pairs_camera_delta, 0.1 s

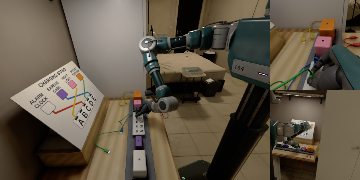R 14 139 708, -67 66 35, 4 -44 90, 3, tips 15 34 125, 16 58 126, 7 45 63, -10 42 56, -22 42 51. Base. Camera 556, -5 -87 -49

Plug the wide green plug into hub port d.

position x=-1 y=+4 z=+3 rotation rx=-0.1 ry=+0.1 rz=-0.3 grip=-3 thumb thumb_x=+3 thumb_y=+31 thumb_z=-13 index index_x=+6 index_y=-30 index_z=-14 middle middle_x=+0 middle_y=+0 middle_z=+0 ring ring_x=+0 ring_y=+1 ring_z=+0 little little_x=+1 little_y=-1 little_z=+1 | base forward=+0 left=+0 turn_left=+0.0
